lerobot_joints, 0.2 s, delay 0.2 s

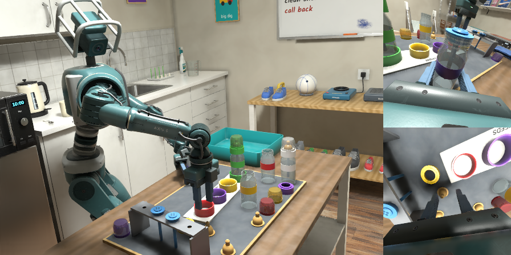R joints 48 99 -68 82 99 -72 38, 299 -638 902, 0 1 -100, 82 58 0, 43. L joints 50 -12 -94 61 -27 12 -102, 351 -339 861, -1 -98 -19, -100 0 1, 51. Torso joints 401. Base. Camera 50 -1553 1421, 23 93 -29, 96 -26 -8
{"right_j1.pos": 48.2, "right_j2.pos": 99.1, "right_j3.pos": -68.1, "right_j4.pos": 82.4, "right_j5.pos": 99.4, "right_j6.pos": -72.0, "right_j7.pos": 37.9, "right_grip.pos": 39, "left_j1.pos": 50.2, "left_j2.pos": -12.0, "left_j3.pos": -93.7, "left_j4.pos": 60.7, "left_j5.pos": -27.0, "left_j6.pos": 11.8, "left_j7.pos": -101.9, "left_grip.pos": 46, "t1.pos": 400.5, "forward.pos": 0.0, "left.pos": 0.0, "turn_left.pos": 0.0}

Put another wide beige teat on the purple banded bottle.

{"right_j1.pos": 46.0, "right_j2.pos": 95.5, "right_j3.pos": -70.6, "right_j4.pos": 73.2, "right_j5.pos": 101.1, "right_j6.pos": -68.1, "right_j7.pos": 40.8, "right_grip.pos": 39, "left_j1.pos": 50.0, "left_j2.pos": -12.0, "left_j3.pos": -93.5, "left_j4.pos": 60.5, "left_j5.pos": -27.0, "left_j6.pos": 12.0, "left_j7.pos": -102.0, "left_grip.pos": 42, "t1.pos": 400.5, "forward.pos": 0.0, "left.pos": 0.2, "turn_left.pos": 0.0}
